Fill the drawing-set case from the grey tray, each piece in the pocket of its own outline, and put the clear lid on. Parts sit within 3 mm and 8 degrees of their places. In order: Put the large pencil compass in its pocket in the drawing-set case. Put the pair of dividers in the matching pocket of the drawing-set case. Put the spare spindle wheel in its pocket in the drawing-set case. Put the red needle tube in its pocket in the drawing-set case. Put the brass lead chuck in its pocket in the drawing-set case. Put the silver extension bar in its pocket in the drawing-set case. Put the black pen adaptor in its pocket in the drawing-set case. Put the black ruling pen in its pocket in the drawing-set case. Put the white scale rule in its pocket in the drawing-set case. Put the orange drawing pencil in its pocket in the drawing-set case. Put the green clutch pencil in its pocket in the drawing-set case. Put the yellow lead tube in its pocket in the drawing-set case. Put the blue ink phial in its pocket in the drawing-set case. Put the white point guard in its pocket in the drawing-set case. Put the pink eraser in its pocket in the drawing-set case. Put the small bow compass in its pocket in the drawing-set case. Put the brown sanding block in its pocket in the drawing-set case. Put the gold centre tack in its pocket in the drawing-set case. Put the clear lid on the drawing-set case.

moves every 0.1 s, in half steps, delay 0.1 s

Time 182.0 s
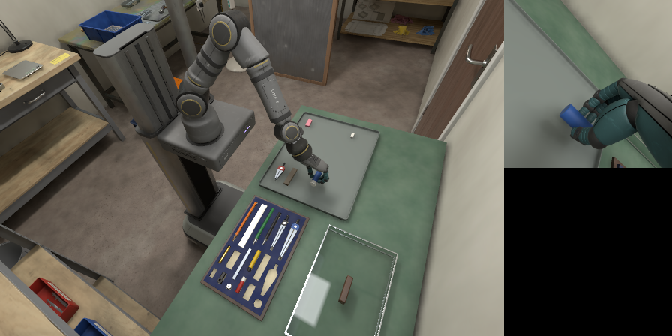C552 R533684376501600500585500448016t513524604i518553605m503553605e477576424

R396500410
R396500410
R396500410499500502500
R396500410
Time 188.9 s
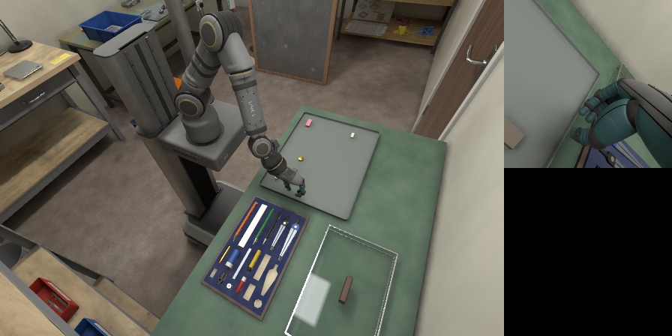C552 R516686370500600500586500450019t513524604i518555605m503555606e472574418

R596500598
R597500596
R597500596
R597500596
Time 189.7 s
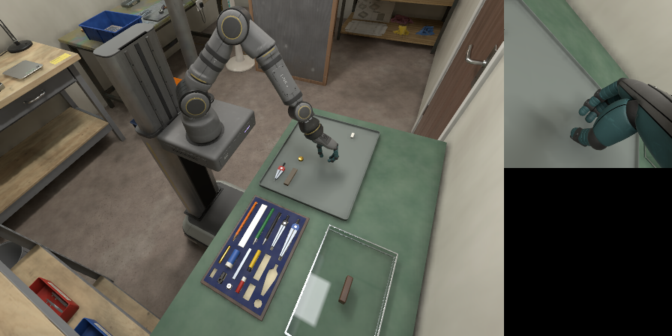C552 R549686403499600500587500450019t513524604i518555605m503555606e479579437

R597498596
R597498596
R595500596
R592510593501498498500e539560521
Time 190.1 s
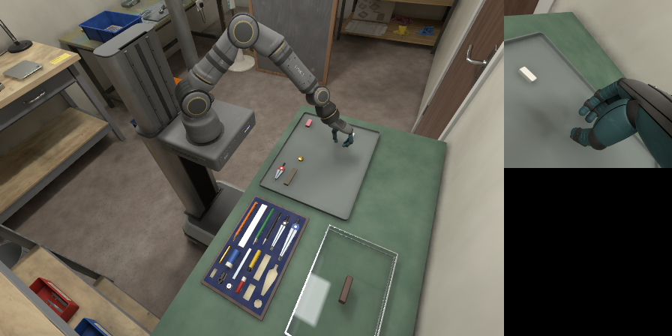C552 R566686420499600500587500450019t513524604i518555605m503555606e484586444

R586522586e541568517
R567534567
R546536544
R522526521
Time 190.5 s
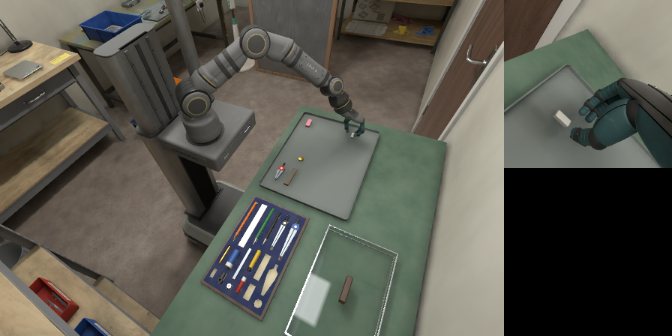C552 R580690434499600500587500451019t513524604i518555605m503555606e491597447

R508512507
R502502501
hold
hold
hold
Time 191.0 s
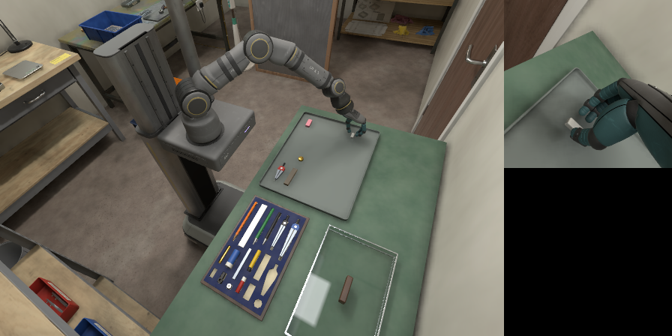C552 R582692436500600500587500451019t513524604i518555605m503555606e493601448

hold
R499498497
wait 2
R498502495
R498506493
R498512493
R499514496
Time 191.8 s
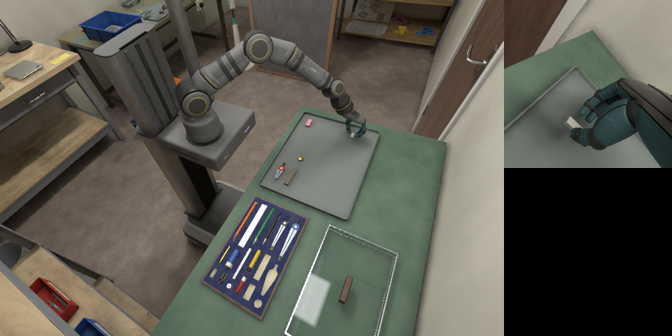C552 R582693436500600500587500451019t513524604i518555605m503555606e493601448

R501514498
R500512500
hold
hold
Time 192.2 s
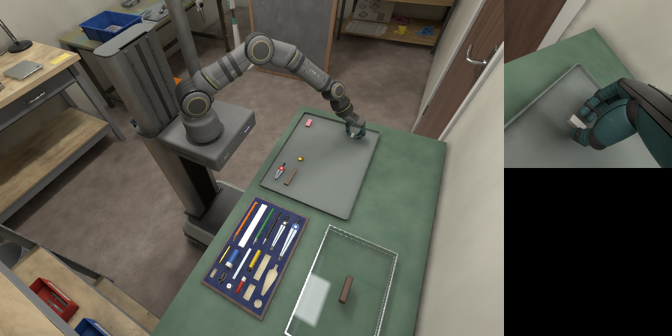C552 R582695435500600500587500451019t513524604i518555605m503555606e493603448

hold
Rt500502500i500497500m500496499
Rt500504500i500495500m500494499
Ri500495500
Rt500504500i500495500m500495500
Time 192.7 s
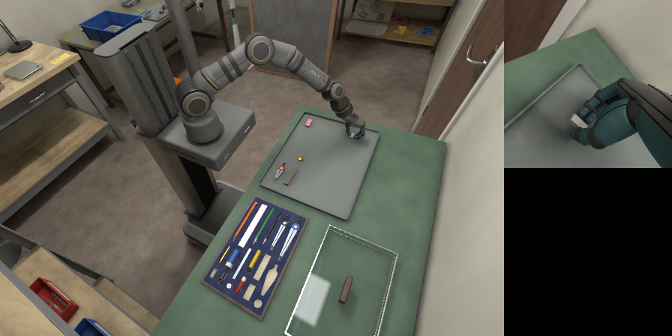C552 R582696436500600500587500451014t513525604i518553605m503552605e493603448

Rt500504500i500495500m500496500
Rt500499500i500494500m500496500
Rt500502499i500498499m500500499
Rt501507498i499496498m500500499
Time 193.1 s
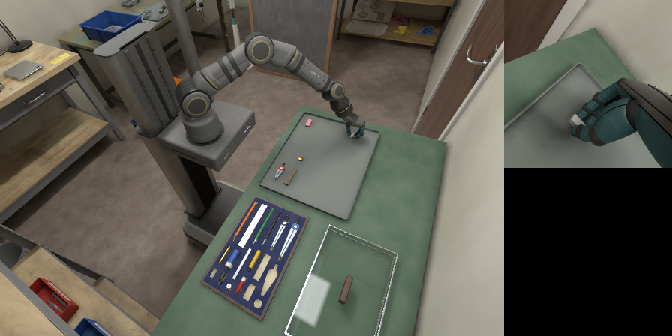C552 R582695436500600500587500451008t513527605i518548606m503547605e493603448

R499500497t501509497i499498498
Rt501508498i500497499m500498500
Ri500496499
Rt500506499m500497499
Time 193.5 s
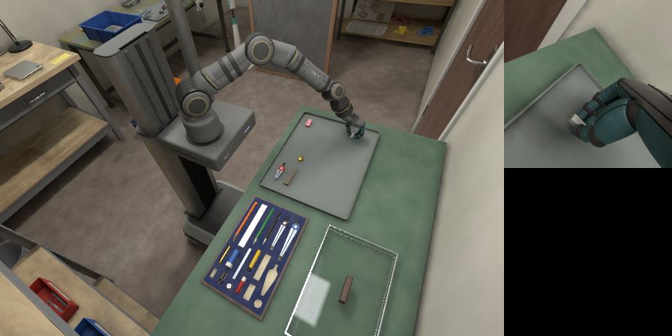C552 R582696436500600500587500451007t513528604i518549605m503548605e493603448

Ri500495498
hold
R501498498
R501492498
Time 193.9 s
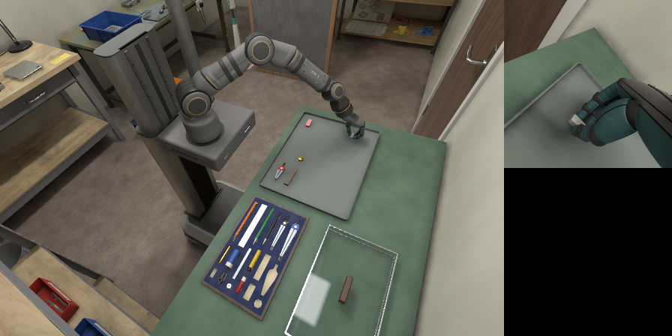C552 R582696435500600500587500451007t513528604i518548605m503548605e493603448

R499482497
R489470490
R475460476
R451454453
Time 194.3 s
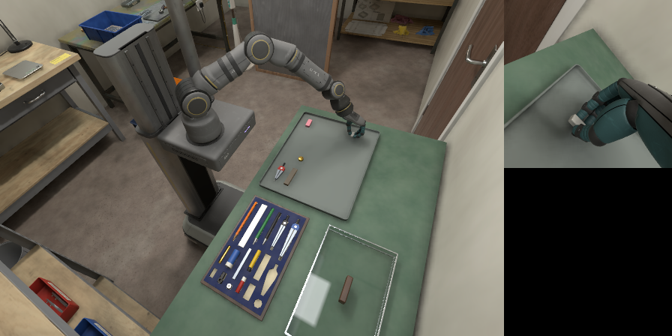C552 R581693435500600500587500451007t513528604i518548605m503548605e493601448

R429454430
R412466413
R402480405
R398492400
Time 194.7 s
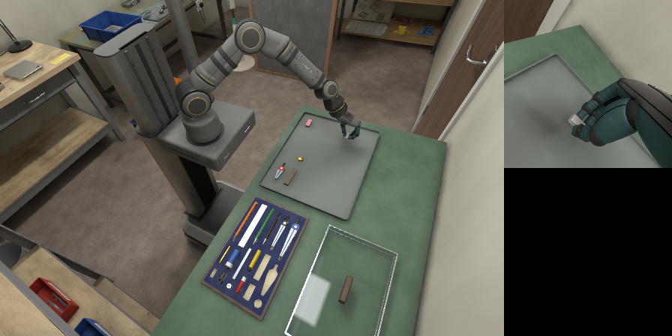C552 R571686425501600500587499451007t513528604i518548605m503548605e487590445

R396498399501498503500
R396500399
R396500399
R398500400
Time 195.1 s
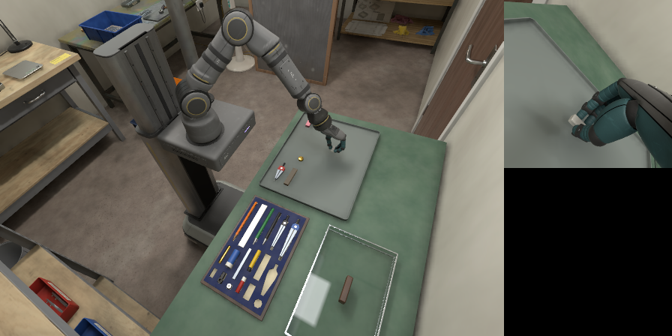C552 R554685409500600500588500452007t513528604i518548605m503548605e480581439

R398500400
R397500401e473476450
R397500401
R397500401
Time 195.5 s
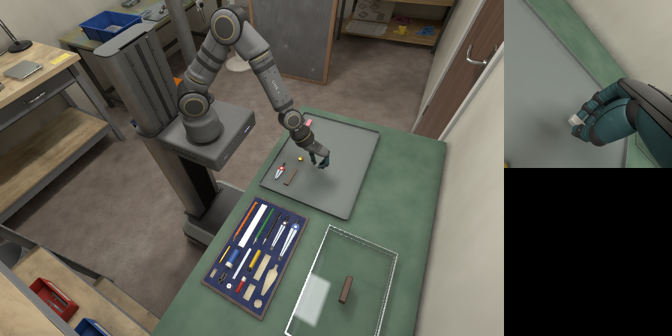C552 R537685392500600500588500452007t513528604i518548605m503548605e476576431

R396500399
R396500399500500500500
R398500400
R398500400e485502446
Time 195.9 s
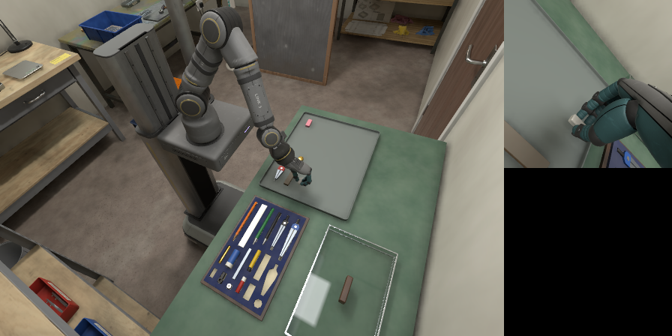C552 R519685375500600500588500452007t513528604i518548605m503548605e471573421

R397500401e492508446
R397500401
R397498401t501507498i499497499
R398500400
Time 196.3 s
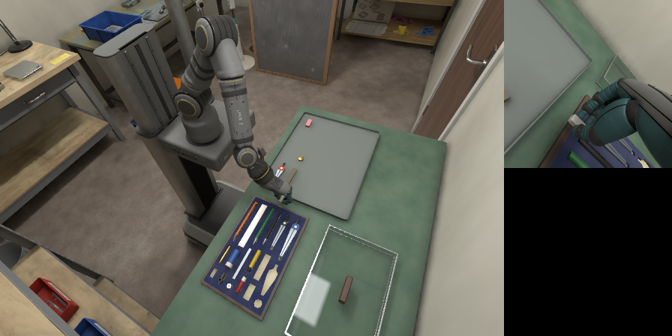C552 R502685358500600500588500452007t513528604i518548605m503548605e469574411

R398500400
R398500400
R398500400
R398500400e492546427
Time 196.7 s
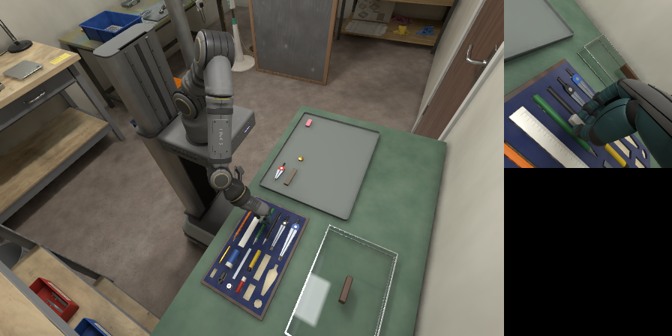C552 R484685341500600500588500452007t513528604i517548605m503548605e468578400

R397500401
R397500401
R399500402
R402510405
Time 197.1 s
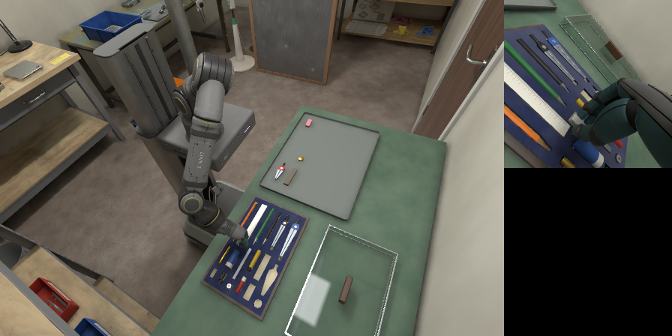C552 R467685324500600501588500452007t513528604i517548605m503548605e465586387

R408522412
R429532432
R451536453
R477526475
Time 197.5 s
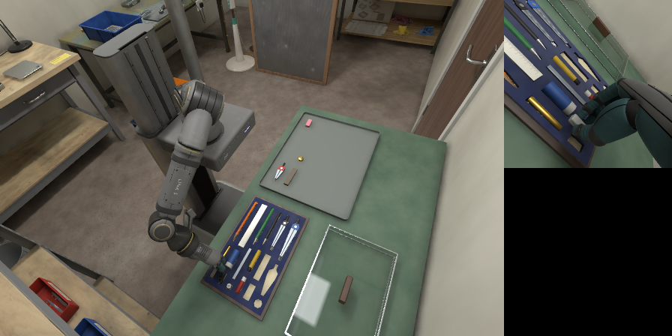C552 R450688309500600501588501452007t513528604i517548605m503548605e458597374

hold
hold
hold
hold
